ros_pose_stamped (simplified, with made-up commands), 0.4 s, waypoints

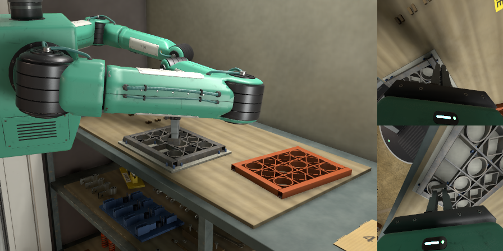R 445 75 947, -1 0 -100, 45 90 -1, 12. L 544 309 948, 1 0 -100, 94 -35 1, 3. Base. Camera 50 -1122 1422, 33 89 -33, 94 -34 1
right_pose: {position: {x: 0.4451, y: 0.0753, z: 0.9475}, orientation: {x: -0.229, y: -0.973, z: 0.003, w: 0.003}}
right_gripper: {position: 0.0125}
left_pose: {position: {x: 0.5442, y: 0.3086, z: 0.9483}, orientation: {x: 0.821, y: 0.572, z: 0.002, w: 0.003}}
left_gripper: {position: 0.0031}
base: {forward: 0.0000, left: 0.0000, turn_left: 0.000}

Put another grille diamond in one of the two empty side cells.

right_pose: {position: {x: 0.4237, y: 0.1114, z: 0.9302}, orientation: {x: -0.224, y: -0.974, z: 0.003, w: 0.004}}
right_gripper: {position: 0.0151}
left_pose: {position: {x: 0.5754, y: 0.4060, z: 0.9577}, orientation: {x: 0.818, y: 0.576, z: 0.003, w: 0.002}}
left_gripper: {position: 0.0066}
base: {forward: 0.0000, left: -0.0001, turn_left: 0.000}
